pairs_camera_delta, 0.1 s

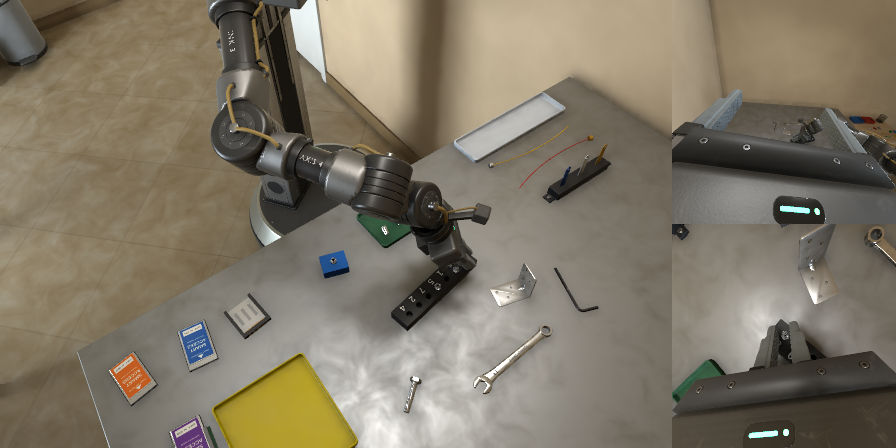R 240 61 960, 58 45 67, 7 80 -60, 17. L 195 -597 815, 38 76 -52, -92 37 -12, 110. Camera 862, -9 -59 -80

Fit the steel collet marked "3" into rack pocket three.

R: position x=+0 y=+0 z=+0 rotation rx=-0.1 ry=-0.1 rz=+0.0 grip=+3 | L: position x=+0 y=+0 z=+0
